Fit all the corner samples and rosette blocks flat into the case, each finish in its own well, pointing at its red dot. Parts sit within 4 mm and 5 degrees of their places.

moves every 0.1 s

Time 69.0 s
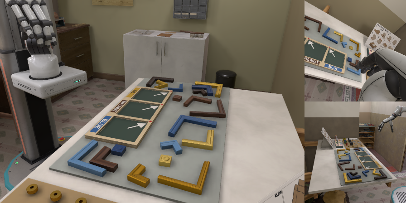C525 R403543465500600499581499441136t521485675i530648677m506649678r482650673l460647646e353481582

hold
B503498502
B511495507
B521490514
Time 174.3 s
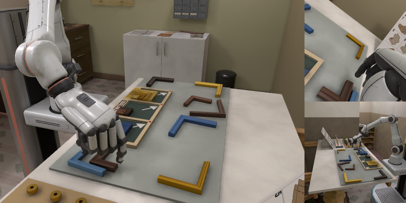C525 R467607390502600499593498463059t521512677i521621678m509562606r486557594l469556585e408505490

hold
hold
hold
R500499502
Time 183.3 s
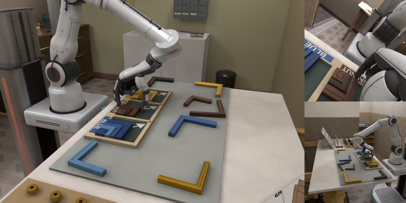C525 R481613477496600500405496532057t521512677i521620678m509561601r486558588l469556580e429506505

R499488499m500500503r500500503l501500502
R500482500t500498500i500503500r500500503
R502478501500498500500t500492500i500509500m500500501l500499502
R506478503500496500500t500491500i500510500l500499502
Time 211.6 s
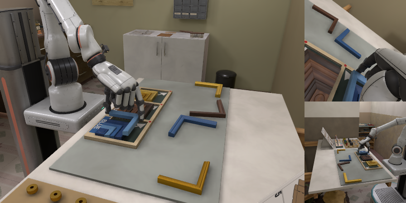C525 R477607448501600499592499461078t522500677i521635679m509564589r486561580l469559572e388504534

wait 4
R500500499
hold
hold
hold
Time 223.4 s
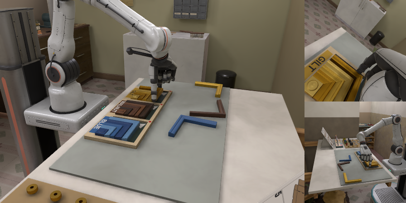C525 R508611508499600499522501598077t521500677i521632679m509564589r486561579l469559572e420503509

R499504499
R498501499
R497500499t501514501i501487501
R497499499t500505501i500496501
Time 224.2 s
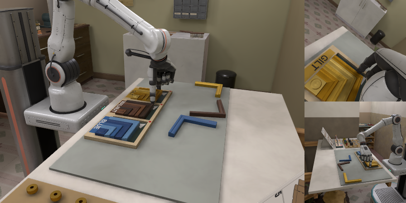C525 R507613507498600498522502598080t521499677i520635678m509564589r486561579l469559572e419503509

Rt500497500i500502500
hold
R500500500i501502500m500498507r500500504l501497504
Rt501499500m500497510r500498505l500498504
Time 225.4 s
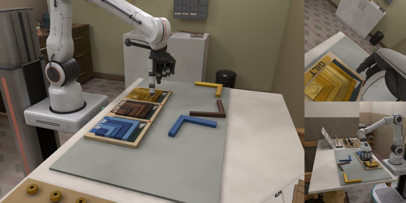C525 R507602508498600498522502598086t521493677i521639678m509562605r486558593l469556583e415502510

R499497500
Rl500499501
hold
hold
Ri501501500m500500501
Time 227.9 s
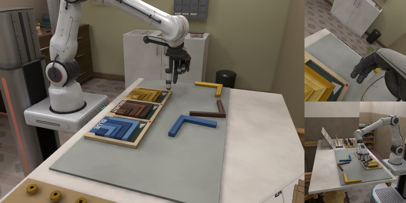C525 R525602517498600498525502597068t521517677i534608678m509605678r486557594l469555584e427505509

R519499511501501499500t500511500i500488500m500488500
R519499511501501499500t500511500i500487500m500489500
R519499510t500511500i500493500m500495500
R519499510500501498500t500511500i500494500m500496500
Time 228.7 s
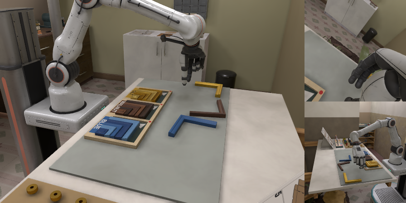C525 R543602527499600500527501596030t521538676i533590678m509590677r486557593l470556583e441511510

R519499510500502499500t500505499i500498499m500499499
R519499510t501510498i500496499m500497499r500501497l500500498
R519499510501501498500t500501500i500501500m500501500r500500501l500500501
R519499510i500503501m500502501r500500501
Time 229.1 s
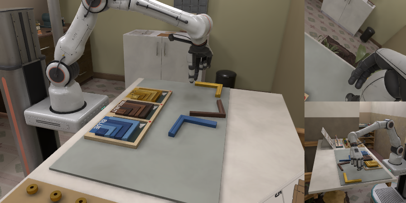C525 R552602532499600500529500596024t522544676i534589677m509590677r486557593l470555584e447514510

R519499510501501499500
R519499510500501499500
R519499510
R519499511501501498500
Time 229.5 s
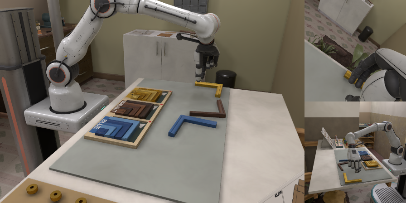C525 R561602537499600500530500596028t522542676i534591678m509591678r486557594l470555585e454519512

R519499510
R519499510500501499500
R519500510500501499500
R519502511501501499500
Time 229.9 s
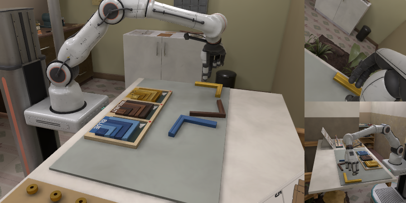C525 R569602541500600500531500595028t522542676i534591678m509591678r486557594l470555585e462525513

R519505510501501499500
R519508510500501498500
R517508509500501498500
R514507507501501499500
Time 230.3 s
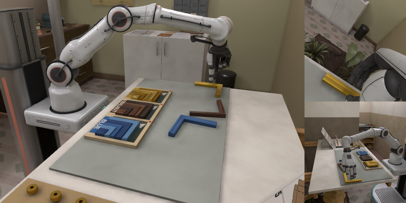C525 R579606547500600501532499595028t522542676i534591678m509591678r486557594l470555585e469533515

R510505505
R505503502
R501500500
hold
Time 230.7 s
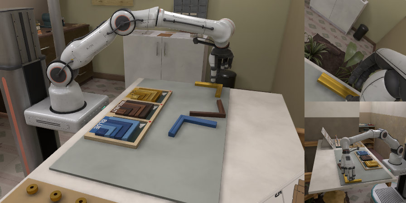C525 R581608548501600501533499595028t522542676i534591678m509591678r486557594l470555585e472536515

hold
hold
R499499500
R499500500
R499504500
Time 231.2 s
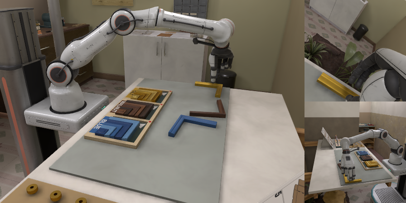C525 R581608548501600501533498595028t522542676i534591678m509591678r486557594l470555585e472536515

R499509500
R499512500
R498513500500501499500
R498511500
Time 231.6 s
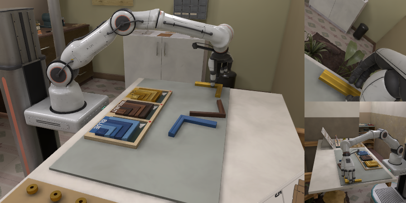C525 R581614548501600501533498594028t522542676i534591678m509591678r486557594l470555585e472536515

R499507499
R499504499
R499502499
hold
Rt500502501i500497500m500497500
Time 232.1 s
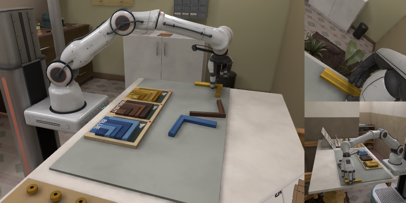C525 R581615548502600501533498594028t522542676i534591678m509591678r486557594l470555585e472536515

Rt500504501i500494500m500495500
Rm500495500
Rt500502500i500499500m500499500
Rt500509497i499497498m500497498r500500498l501500498
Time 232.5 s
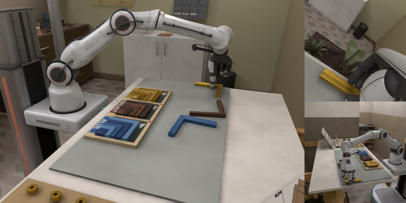C525 R581615548501600501534499594023t522543678i534587679m509587678r486557594l470555585e472536515

Rt501517495i499494498m500494497r500500496l501501496
Rt501520493i499492497m500493496r500500496
Rt501521494i499492498m499493497r500500496l501501496
Rt501521493i499491497m499491497r500500496l501501496
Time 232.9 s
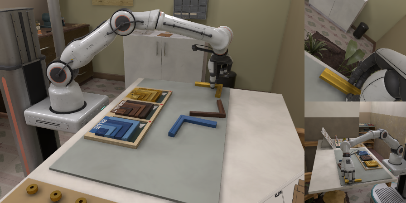C525 R581615548501600501534499594020t522545676i534586678m509586677r486557589l470557580e472537515

R499501501r500501496
Rr500501496l500501497
Rm500492497r500501496l500501497
R499498500
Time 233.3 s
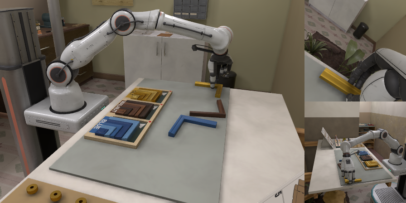C525 R581615548501600501534499594019t522545676i534586677m509586677r486558584l470558575e472537515

R499494500r500501496l500501497
R499486499
R499478498
R498475499t502521494r499502499l500501499
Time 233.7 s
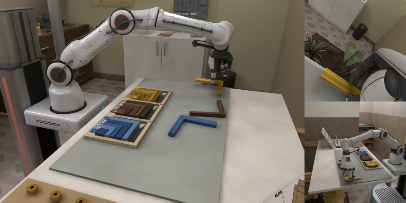C525 R581609548502600501533498594019t522546676i534586677m509586677r486559580l469559573e471536515

R497475499
R490476498
R480479495
R466485491500499500500
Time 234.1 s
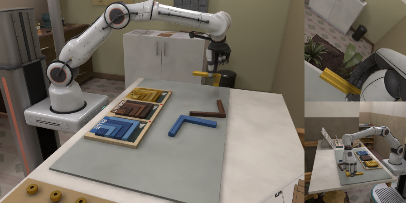C525 R575600546502600501533498594019t522546676i534586677m509586678r486560580l469560573e466530515

R455492488
R448496488
R444498487
R443499486
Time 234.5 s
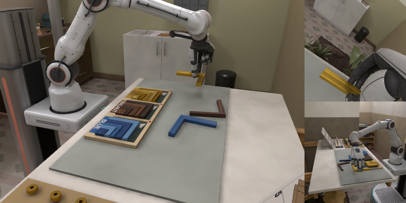C525 R553599541503600502533497594019t522546676i534586677m509586677r486560580l469560573e447514513

R443499486500499502500
R443499487500498502500
R443499486
R446500487499499502500
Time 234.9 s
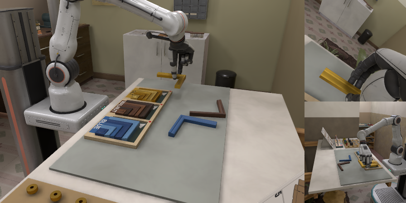C525 R531599536503600502532497595019t522546676i534586677m509586677r486560580l469560573e426505513

R451502488
R463508492
R475513494500499502500
R487515497
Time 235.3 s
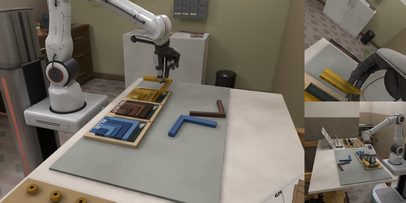C525 R515602532503600502531498595019t522546676i534586677m509586677r486560580l469560573e413502514

R496513499
R499510499
R499505499
hold
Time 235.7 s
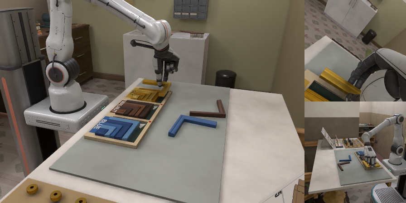C525 R514607532502600501531498595019t522546676i534586677m509586677r486560580l469560573e414502514

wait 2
R499500499
R499502499501500499500
R499503498
R499504498
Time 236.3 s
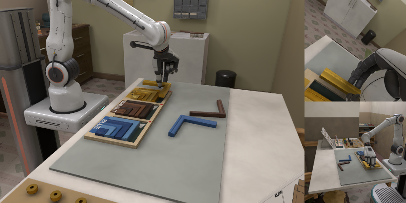C525 R514608531502600502531497595019t522546676i534586677m509586677r486560580l469560573e414502513

R499505499500501500500
R498506500
R497504501500502499500
R497501502500503499500
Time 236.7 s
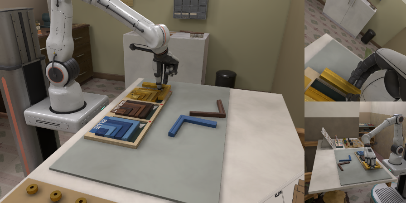C525 R513610531502600502532497595019t522546676i534586677m509586677r486560580l469560573e414502513

R497500501501502499500
R498501499503500499500t502516495i499493498m499493497r500501499
R499502498t501505499i499498500m500497499
R499502499501499500500t500499500i500501500m500501500r500499500
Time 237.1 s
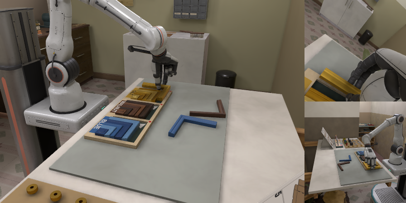C525 R513611531504600505534494594020t522545676i534586678m509587678r486561580l469560572e414502513

R499501499t500499500i500501500m500501500r500499500
R499500499t500499500i500502500m500502500
Rt500498500i500502500m500502500
Ri500503500m500503500
Rt500498500i500502500
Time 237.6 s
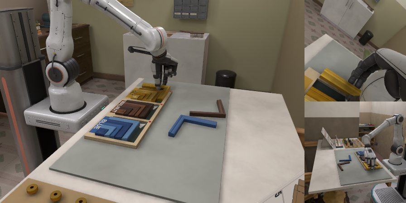C525 R513612531504600505533494594026t522542677i534589678m509590678r486560580l469560572e414502513

Rr500497504l501497504
R499499500499499500500i500501500m500501500r500498509l500498504
R499498501494499502500r500499507l501497508
R500496502489500504500r500500504l501499504
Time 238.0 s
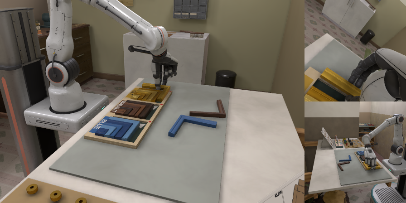C525 R512612531502600501532498595029t522541677i534591678m509592678r486557587l469557577e414502513

R501494503487500504500r500500503
R500494503487500504500r500500503l500500502
R499496498491500502500r500500503
R498498492496500501500r500500503l500500502
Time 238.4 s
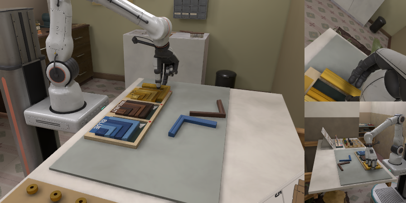C525 R512610531497599484532516593029t522541677i534591678m509592678r486557591l469556581e413502515

R496499488r500500503l501500502
R496499488l501500502
R497499488
R498499490l500499501
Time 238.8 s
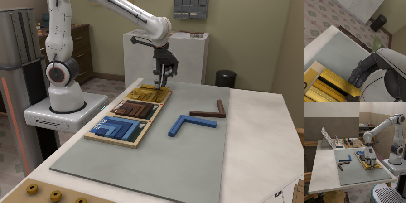C525 R511610526496599483532517593029t522541677i534591678m509592678r486557594l470556584e413502515

R498499492
R499499495
R500500499
R501500501
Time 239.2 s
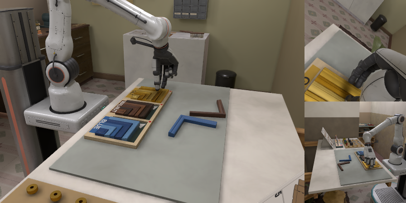C525 R511610524496599483532517593029t522541677i534591678m509592678r486557594l469555584e413502514

hold
R499499501
hold
hold
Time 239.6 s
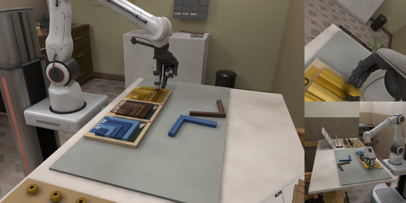C525 R511610525496598483532517593029t522541677i534591678m509592678r486557594l469555584e413502514

R499498499
R500496499
R500492499
R500488499t500503500i500498500m500497500
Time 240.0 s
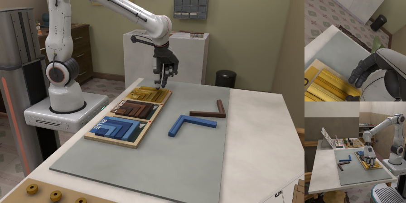C525 R511608524496598483532517593029t522541677i534591678m509592678r486557594l469555584e413502514

R501485497i500499500m500499500
R505484493t501510498i499496499m500496499r500500497l501501498
R514484483501498499500t500502500i500499500m500499500r499500500l501500500
R524486473503497499500t500506498i499497499m500496499r500500498l501500499
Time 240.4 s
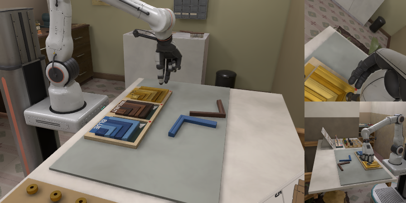C525 R514601521497599484531516594019t522548676i533588677m509589677r486557592l470556583e413502514

R533489463504496500500t499496501i500500501m500500501r500500502l500500502
R539494455504495500500
R541498452503495500500
R542501452503496499500
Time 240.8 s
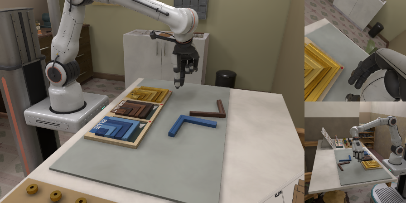C525 R533598501499600490524510597022t521545677i533588678m509588678r486557594l470556585e433507506

R541504453503496499500
R540507454503495499500
R537510458503495499500
R534513461503496499500
